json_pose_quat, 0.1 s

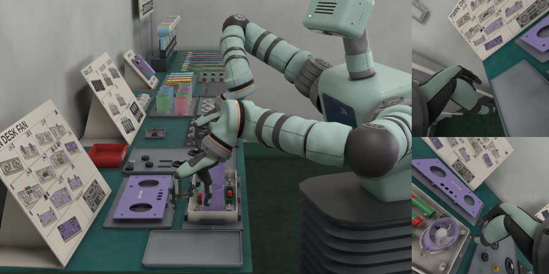R 444 -203 111, 2 2 -100, 95 -31 1, 11, tips 13 23 104, 13 55 105, 6 36 62. L 569 219 132, 0 0 -100, -100 0 0, 36, tips 13 -6 104, 13 -73 105, 5 -36 62. Base. Camera 781 1331 618, -21 -93 -29, -98 22 -1
{"right": {"position": [0.444, -0.203, 0.111], "rotation": [0.003, -0.810, -0.587, -0.015], "gripper": 0.011, "thumb": [0.013, 0.023, 0.104], "index": [0.013, 0.055, 0.105], "middle": [0.006, 0.036, 0.062]}, "left": {"position": [0.569, 0.219, 0.132], "rotation": [0.001, 0.706, -0.708, 0.000], "gripper": 0.036, "thumb": [0.013, -0.006, 0.104], "index": [0.013, -0.073, 0.105], "middle": [0.005, -0.036, 0.062]}, "base": [0.000, 0.000, 0.000]}

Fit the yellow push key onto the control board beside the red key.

{"right": {"position": [0.436, -0.262, 0.096], "rotation": [-0.001, -0.890, -0.457, -0.009], "index": [0.013, 0.056, 0.105], "middle": [0.006, 0.036, 0.061]}, "left": {"middle": [0.005, -0.037, 0.062]}}
